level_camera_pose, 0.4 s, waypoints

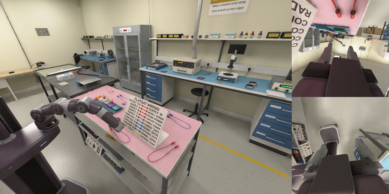R -649 557 168, 0 100 0, -34 0 -94, 94. L -322 665 840, -50 34 80, -86 -4 -52, 51. Base. Camera 773, -2 47 88, 100 3 0
R338639292500600500466500406094 L419666460450534580414496448051 B500500500

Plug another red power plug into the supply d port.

L419676453438556555433499426051
